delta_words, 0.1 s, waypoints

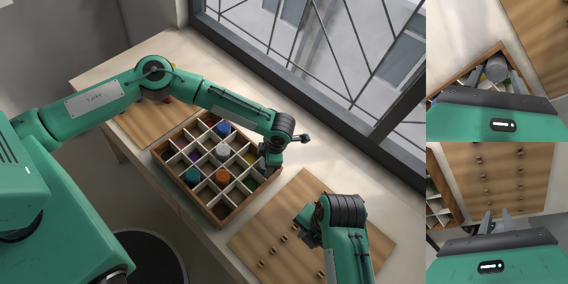R 259 747 180, 0 100 0, 69 0 -72, 25. L 203 857 454, 0 100 0, -4 0 -100, 64. Base. Camera 935, 2 85 53, 100 -2 0

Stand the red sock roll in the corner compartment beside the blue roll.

R right 0 tipaway 0 L left 1 up 15 away 1 tipnear 1 B500500500
